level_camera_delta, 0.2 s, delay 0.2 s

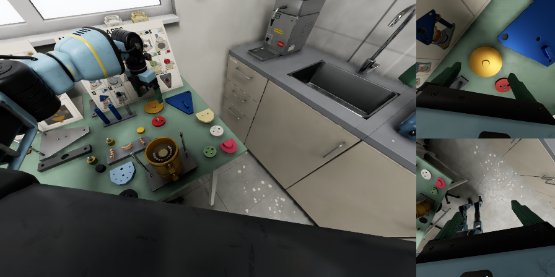R 347 103 177, 0 100 0, 99 0 -14, 110. L -261 391 516, 0 100 0, 90 0 -43, 106. Base. Head 8 54. Camera 1337, 0 81 59, 100 0 0

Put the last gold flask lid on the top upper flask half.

R500500500 L501522501501500500500 E499500
